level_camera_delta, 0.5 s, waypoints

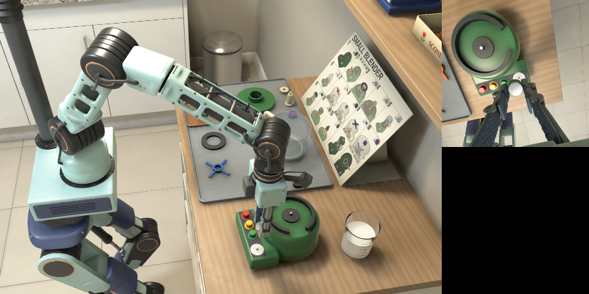R 103 934 698, -1 100 1, 19 1 -98, 28. Base. Camera 1080, 0 70 72, 100 0 0

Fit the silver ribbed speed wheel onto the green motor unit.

R494547491499497500472 B500500500
